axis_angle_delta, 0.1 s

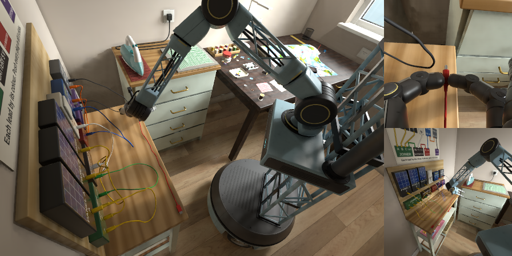R 846 92 794, 54 -53 -65, -67 -74 5, 4, tips 0 -18 158, 30 107 171, 0 10 160, -30 107 170. Base. Camera 335 702 1519, 18 -64 -75, -92 -37 10

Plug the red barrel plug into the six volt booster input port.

position: -0.1 0.0 0.6; rotation: -0.45 0.52 -0.73 0.2; gripper: 0.0; thumb: 0.0 0.7 -0.3; index: 0.0 -0.2 0.1; middle: 0.0 -1.0 -0.5; ring: 0.0 -0.8 0.5
base: 0.0 0.0 0.0
